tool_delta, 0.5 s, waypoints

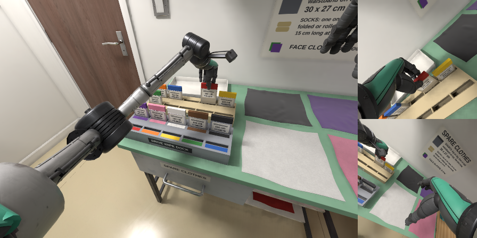R 278 102 257, 0 100 0, 34 0 94, 96, tips 15 -12 123, 21 106 124, 4 106 125, -13 107 122, -28 104 102. L 110 301 551, 2 100 8, -49 8 -87, 3, tips 17 -37 124, 23 -57 125, 4 -54 125, -12 -51 121, -28 -53 109. Base. Head 20 30. Camera 1231, -5 66 75, 100 7 0

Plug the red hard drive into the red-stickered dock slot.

R500500500 L489506399500500500497t502470486i497516493m500508496r501504498l500500500 B500500500
